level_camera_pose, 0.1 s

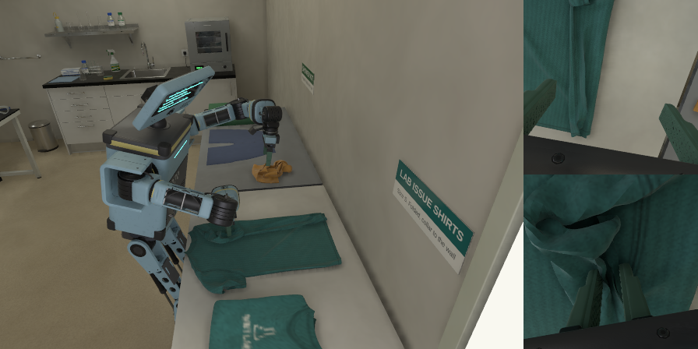R -190 1019 1232, 1 100 -1, -34 1 94, 20. L 2 697 1364, -13 99 -3, -9 1 100, 110. Base. Camera 1042, -2 50 87, 100 3 0
R452755558501600499466501594020 L501674591487599497491501600110 B500500500

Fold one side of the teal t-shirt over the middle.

hold
